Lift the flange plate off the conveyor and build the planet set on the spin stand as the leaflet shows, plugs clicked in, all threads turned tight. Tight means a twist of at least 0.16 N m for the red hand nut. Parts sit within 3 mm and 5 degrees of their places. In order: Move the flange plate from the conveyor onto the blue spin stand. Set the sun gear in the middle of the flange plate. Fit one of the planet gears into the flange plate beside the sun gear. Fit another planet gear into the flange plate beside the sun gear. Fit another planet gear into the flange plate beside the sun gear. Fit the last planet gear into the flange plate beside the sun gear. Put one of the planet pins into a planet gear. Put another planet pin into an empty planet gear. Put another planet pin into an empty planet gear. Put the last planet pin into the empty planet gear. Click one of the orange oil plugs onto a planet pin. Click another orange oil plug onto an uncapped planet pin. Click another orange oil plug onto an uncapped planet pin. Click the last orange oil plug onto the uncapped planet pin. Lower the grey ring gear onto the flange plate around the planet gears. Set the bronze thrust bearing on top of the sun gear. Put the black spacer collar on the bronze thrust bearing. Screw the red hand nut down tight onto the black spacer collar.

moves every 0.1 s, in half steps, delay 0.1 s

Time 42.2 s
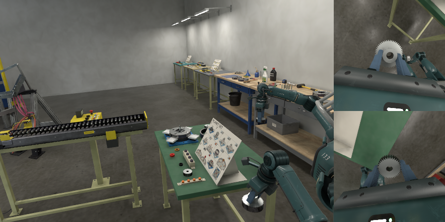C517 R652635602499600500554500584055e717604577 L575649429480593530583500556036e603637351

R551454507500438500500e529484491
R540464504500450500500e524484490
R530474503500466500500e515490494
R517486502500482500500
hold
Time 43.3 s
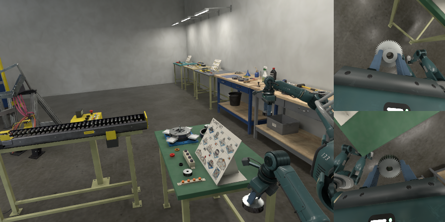C517 R658626603499600499508501600055e720602575 L575648426479593529582500558036e604637349

R495496497 B520525555
B518523551
B514517539
B507509520
B504503506
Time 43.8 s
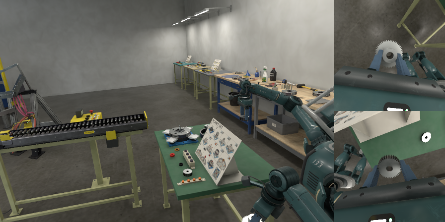C517 R616625589501600500490500599055e683602573 L566649400475593525570500571036e610637329

B508504503
B517509508
B527514514
B535518518
B542522521
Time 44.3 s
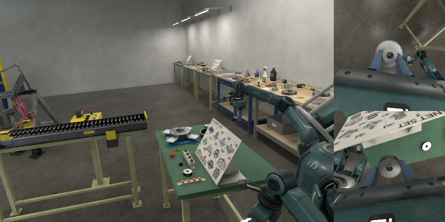C517 R604625586500600500486500599055e671602573 L560648395474593524568500574036e605637326

B547526524
B552528527
B556530530
B559532531
B560533531
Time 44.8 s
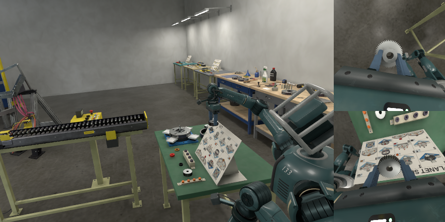C517 R556626574500600500476500597055e618602567 L533648380471593521559500581036e583637314

B560533531
B559532531
B557531530
B554529528
B549527526
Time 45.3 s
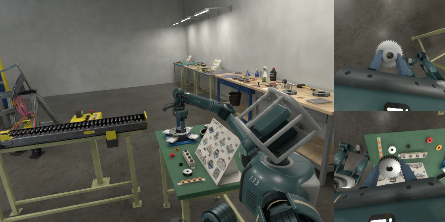C517 R510626556500600500466500594055e578602557 L507649361469593518550500586036e567637303

B543524523
B537520520
B530515515
B522511511
B514507507
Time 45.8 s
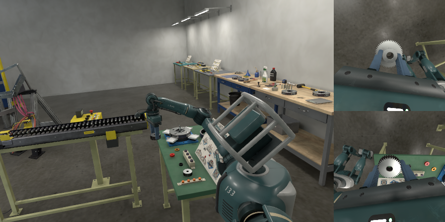C517 R476626539501600500458500591055e544602546 L489649344468593516543500590036e553637292

B506503503
B505502496
B510505488
B519509479
B527513471
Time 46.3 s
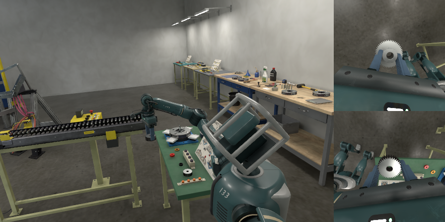C517 R471625538500600500458500591055e539602544 L484648343468593516544500590036e547637289

B535516463
B542518456
B548520449
B553522444
B557524440
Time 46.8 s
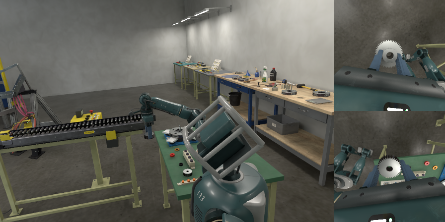C517 R468625545500600500472500596055e536602542 L452648351470593520556500583036e507637289

B561525436
B563525433
B565526431
B565526431
B564526432
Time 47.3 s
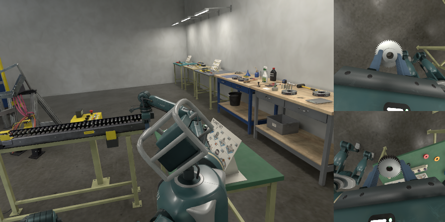C517 R466625559500600500497500600055e532602539 L403649374476593527575500566036e442637301

B562525433
B560524436
B556523440
B551521445
B546519450
